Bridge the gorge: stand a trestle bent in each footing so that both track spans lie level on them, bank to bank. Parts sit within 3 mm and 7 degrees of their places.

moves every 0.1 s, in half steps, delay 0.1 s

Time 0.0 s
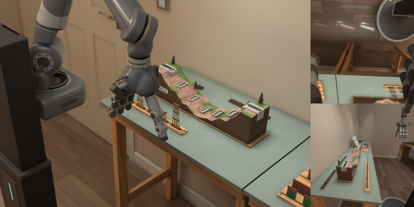C531 R488672518500600500431500572152t500408676i530590678m500590678r470590678e436569594

hold
Re506502506
Re517506514
Re526508519
Re530510521
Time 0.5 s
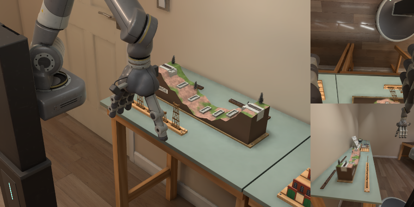C531 R488672518500600500431500572152t500408676i530590678m500590678r470590678e439570597

Re533512523
Re537516525
Re538518526
Re538520526
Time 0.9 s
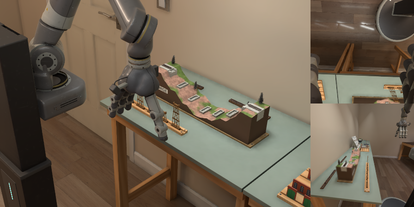C531 R488672518500600500431500572152t500408676i530590678m500590678r470590678e445572601

Re541522525
Re544526524
Re546528525
Re545532522
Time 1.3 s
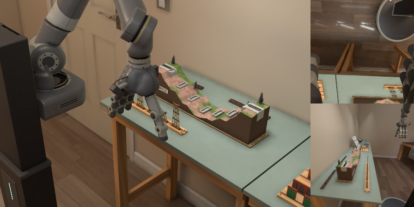C531 R488672518500600500431500572152t500408676i530590678m500590678r470590678e454577607

Re546534521
Re547536519
Re547538519
Re546542516
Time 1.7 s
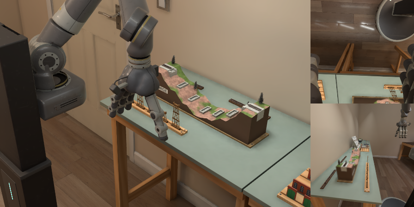C531 R488672518500600500431500572152t500408676i530590678m500590678r470590678e467587613

Re543542512
Re543544510
Re544546508
Re542548507
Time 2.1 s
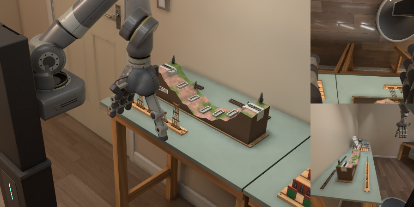C531 R488672518500600500431500572152t500408676i530590678m500590678r470590678e474594615

Re539550503
Re537550500
R498500499e535550499
Re534550496
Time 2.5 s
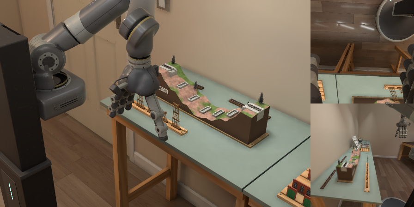C531 R488672518500600500431500572152t500408676i530590678m500590678r470590678e485608616

Re532550495
Re529550493
Re526550489
Re525550488
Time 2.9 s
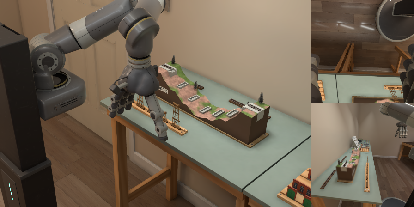C531 R488672518500600500431500572152t500408676i530590678m500590678r470590678e491619615

Re523548487
Re521546487
R498500504e515536490
R493500517502498501500e501508510
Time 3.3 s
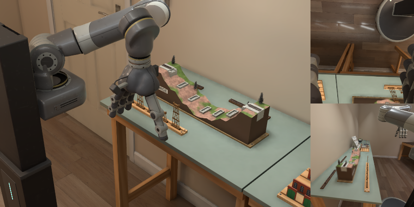C531 R488672518500600500431500572152t500408676i530590678m500590678r470590678e495627613

R490498531500494500500
R488498539500490500500
R489498540500488500500
R490498538500484500500
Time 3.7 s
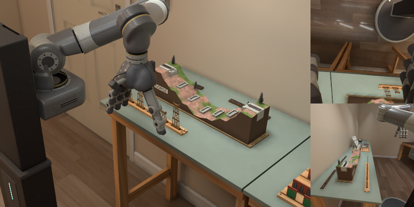C531 R486672525500600500427500568152t500408676i530590678m500590678r470590678e494628619

R489498537502480501500
R488498539502474501500
R489498537499470502500
R489498537499468502500
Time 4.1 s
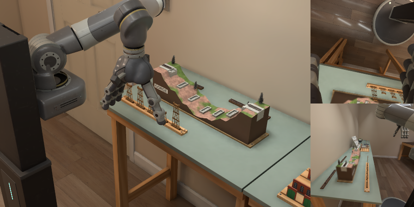C531 R484671533500600500416500554152t500408676i530590678m500590678r470590678e491624628

R490496538500464500500
R489496537500460500500
R488498539499456502500
R489498540499452502500
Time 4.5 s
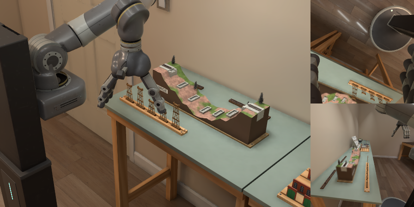C531 R481671543500600498403500523152t500408676i530590678m500590678r470590678e482617641

R490498538499448502500
R489498537500446500500
R489498537500446500500
R488498539497446501500e447472539
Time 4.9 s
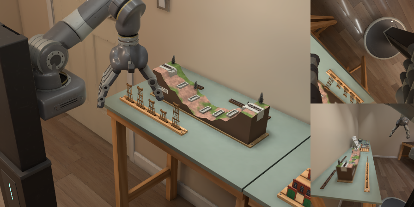C531 R478670551501600498402500481152t500408676i530590678m500590678r470590678e470609651

R488496539497446501500e445474538
R489498540500446500500e439468532
R489498537500446500500e436466529
R489498537500444500500e433468527
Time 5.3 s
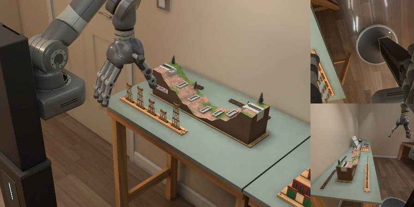C531 R476670560502600497419500442152t500408676i530590678m500590678r470590678e457602659

R489498537500446500500
R489498537498446499500
R489496537499446497500e434476521
R489496537500446500500e442482518
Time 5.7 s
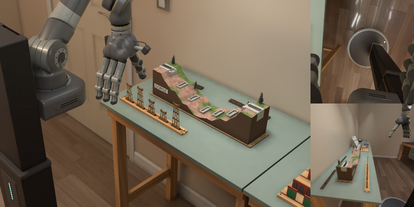C531 R473669568505600497450500413152t500408676i530590678m500590678r470590678e441596664

R489498537500444500500e439482512
R490498538501444498500
R488498539501446498500
R487498536500446500500
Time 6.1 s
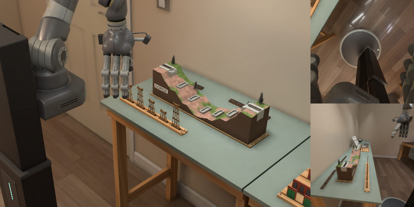C531 R471669577506600499492500400152t500408676i530590678m500590678r470590678e426592667

R490498535500446500500
R490498535502446501500
R491498534502452501500
R496500520501472498500
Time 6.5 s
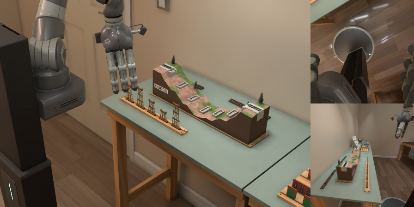C531 R469668584506600502528500404152t500408676i530590678m500590678r470590678e415589666

R499500506
R500500500502500501500
hold
hold
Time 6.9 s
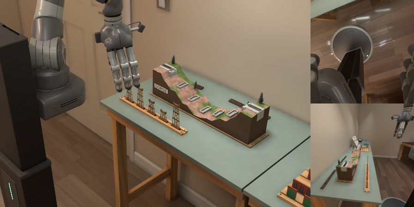C531 R468668585506600503536500407152t500408676i530590678m500590678r470590678e410588666

R496498516500476500500
R492498532500452500500
R488498539501446498500
R488498539501444498500
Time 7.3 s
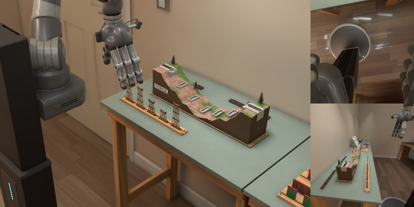C531 R467668591506600505561500421152t500408676i530590678m500590678r470590678e401586664

R490498535501444498500
R490498535503446499500
R489498537502446501500
R490498538502444501500e449486465
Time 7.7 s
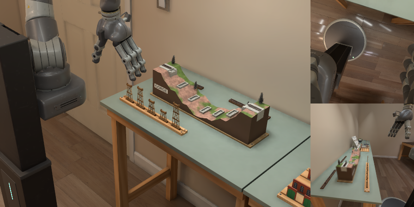C531 R465668599505600507586500449152t500408676i530590678m500590678r470590678e391585661

R490498538502444501500e455488466
R490498535502446501500e472500489
R491498536503446499500e475500491
R490498538503446499500
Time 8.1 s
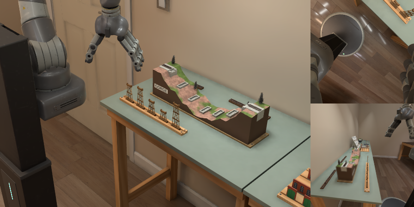C531 R462667608501600509600500496152t500408676i530590678m500590678r470590678e380583655

R489498537502446501500
R490498535502446501500e479498484
R490498538504446502500e482500488
R491498541504446502500e480494478
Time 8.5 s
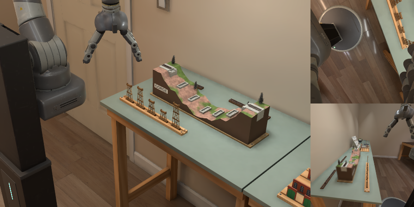C531 R459667617496599510592500538152t500408676i530590678m500590678r470590678e373583650

R489498537502446501500e484498487
R490498535502444501500e484500491
R492498539502444501500e489504496
R490498538502446501500e488502493
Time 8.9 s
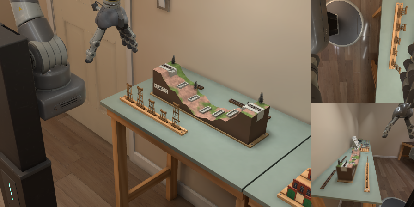C531 R457666625491599508568500574152t500408676i530590678m500590678r470590678e370583648

R489498537502446501500e488504498
R489498537501446503500e489502494
R490498538501446503500e490504497
R490498538502446501500e488510505
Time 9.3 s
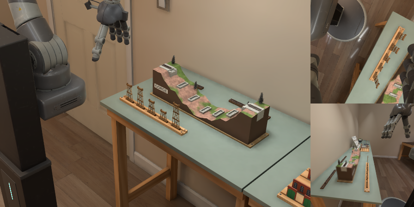C531 R455666633488599504536501593152t500408676i530590678m500590678r470590678e367583647

R490496538502446501500e490506501
R489498540501446503500e492496486
R490498538501446503500e490502492
R491498536501446503500e490500490
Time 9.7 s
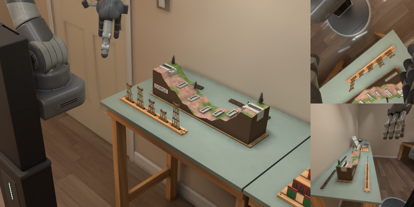C531 R452665642486599498488501599152t500408676i530590678m500590678r470590678e364585647

R488498539502446501500e490488472
R488498539502446501500e493482462
R489498537499444502500e498482462
R490498538499446502500
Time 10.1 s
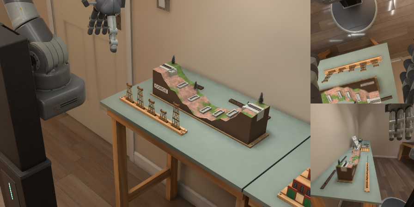C531 R450665650487599493452500588152t500408676i530590678m500590678r470590678e363583641

R489498540499448502500
R489498537502450501500
R489498537502454501500e493502496
R489496537500458500500e491508509
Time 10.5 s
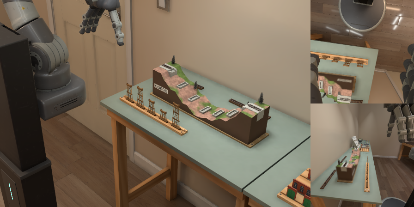C531 R448665658490599487421500562152t500408676i530590678m500590678r470590678e364579634

R488498542500464500500e497500496
R489498537500466500500e505492487
R491498534500470500500e507492488
R489498537500474500500e510490490
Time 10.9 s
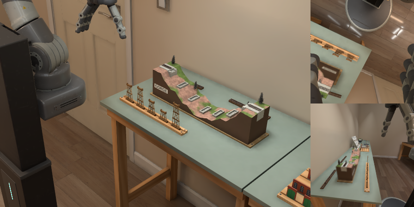C531 R445664667494599484407500537152t500408676i530590678m500590678r470590678e363579633

R488498539500478500500e518486485
R488498539500482500500e518486487
R489498537502486501500e514494499
R489498537502490501500
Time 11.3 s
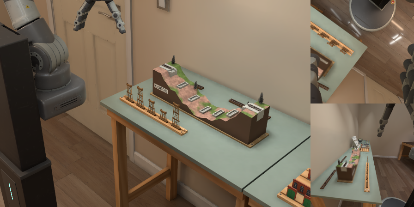C531 R442664677497598483402500520152t500408676i530590678m500590678r470590678e367576631

R490498535500494500500
R493498528500496500500
R497498514
R500498504
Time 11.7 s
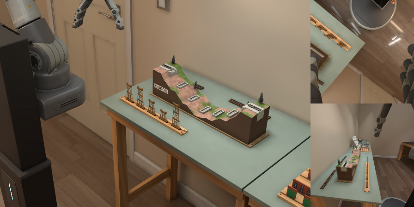C531 R441663683497598482401500516152t500408676i530590678m500590678r470590678e368576633

R500500500
hold
B500500499
B500500493
B500500482
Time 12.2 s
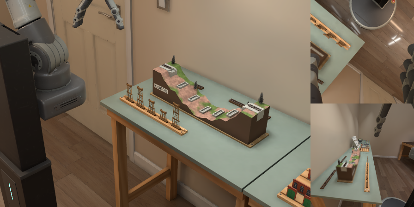C531 R441663683497598483401500517152t500408676i530590678m500590678r470590678e368576633

B500500468
R503500499 B500500456
B500500446
B500500438
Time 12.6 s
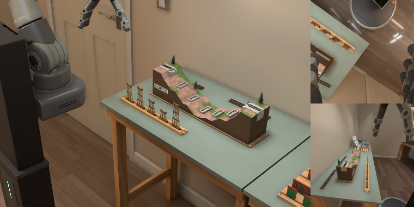C531 R451663677495598483404500527152t500408676i530590678m500590678r470590678e374576636

R501500498 B500500432
B500500428
R501500498 B500500426
B500500427
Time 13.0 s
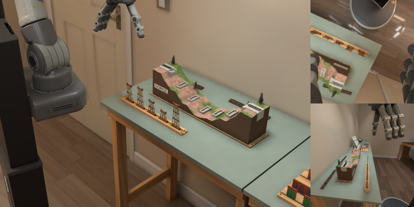C531 R466663665492598484411500545152t500408676i530590678m500590678r470590678e382576638

B500500431
B500500436
B500500443
B500500453
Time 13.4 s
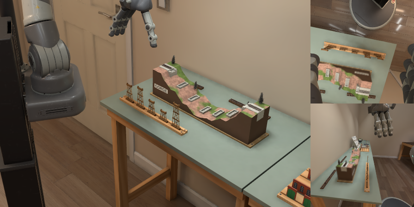C531 R480663648489598486422500563152t500408676i530590678m500590678r470590678e392576640

B500500465
R499500502 B500500477
B500500489
R499500502 B507500498
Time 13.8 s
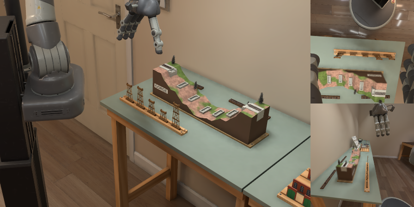C531 R486663637487598488430500572152t500408676i530590678m500590678r470590678e398576640

B521500501
B535500501
B540500501
R504500500 B535500501
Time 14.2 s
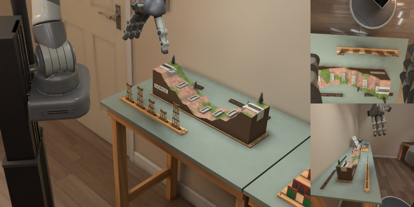C531 R494663638488599488430500572152t500408676i530590678m500590678r470590678e406576641

B521500500
hold
hold
hold
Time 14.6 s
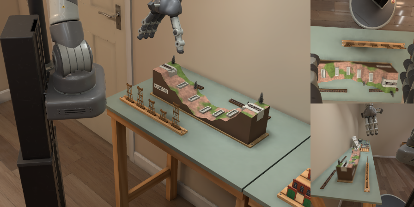C531 R504663640487598488430500572152t500408676i530590678m500590678r470590678e416576642

hold
hold
hold
hold
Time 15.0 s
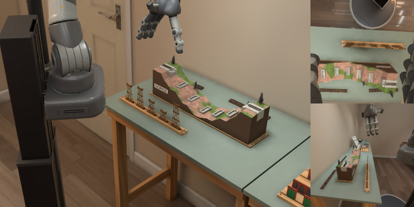C531 R504663640487598488430500572152t500408676i530590678m500590678r470590678e416576642

Ri500502499r500502499
Ri500511495r500511495
Ri500517491r500517491
Ri500523487r500523487
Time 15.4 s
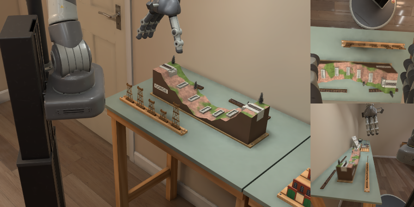C531 R504663640488598488430500572152t500408676i530596676m500590678r470596676e416576642

Ri500521487r500521487
Ri500519487r500519487
hold
hold
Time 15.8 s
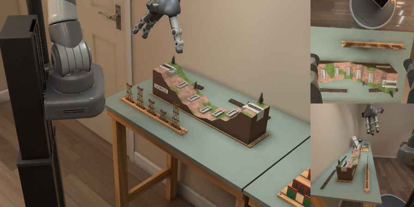C531 R504663640488598488430500572152t500407676i530619662m500590678r470619662e416576642

Ri500502498r500502498
Rt500495496i500495504m500499499r500495504
Rt500500499i500486511m500483505r500486511
Rt500524509i500491507m500482506r500491507
Rt500528510i500486510m500482505r500486510
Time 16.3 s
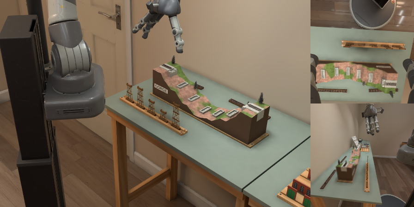C531 R504663640488598488430500572152t500406674i530616664m500587679r470616664e416576642

Rt500527509i500484510m500482504r500484510
Ri500483509m500481503r500483509
Rt500509501i500483508m500481502r500483508
Rt500507500i500482507m500482501r500482508
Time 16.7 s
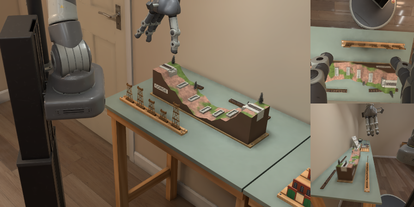C531 R504663640488598488430500572103t500433685i530592679m500560686r470592679e416576642

Rt500506500i500491504m500487500r500491504
Rt500507500m500490499r500496501
Rt500507500m500493499r500497501
Rt500507499i500502499m500494498r500501500
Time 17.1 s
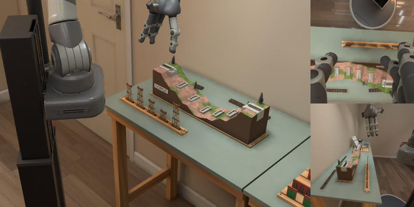C531 R504663640488598488430500572082t500440685i530576686m500545686r470578685e416576642

Rt500508499m500494498
R501498498t500509498i500502499m500495498r500502499
R506492497t500510498i500505498m500494498r500498500
R511502492500506500500t500510498i500507498m500495498r500495501
